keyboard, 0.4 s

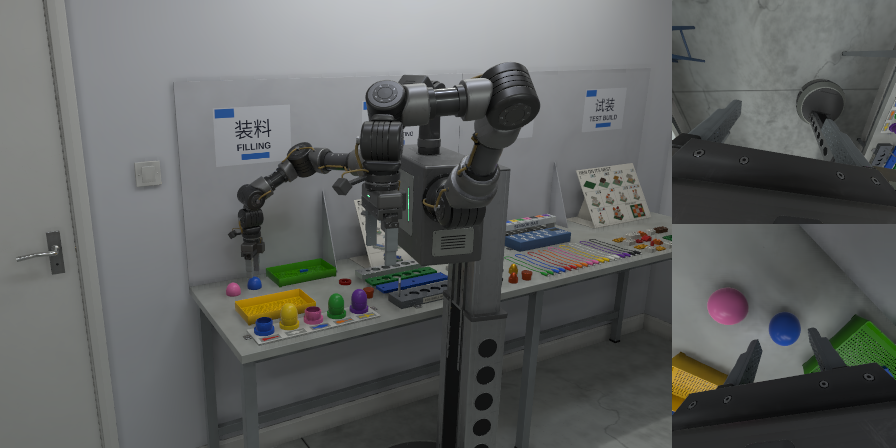R -311 795 2102, 0 100 0, 21 0 98, 64. L 84 373 1105, 0 100 0, -24 0 97, 110. Base. Camera 1660, 0 28 96, 100 0 0

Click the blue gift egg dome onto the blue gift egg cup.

R> d1 f10
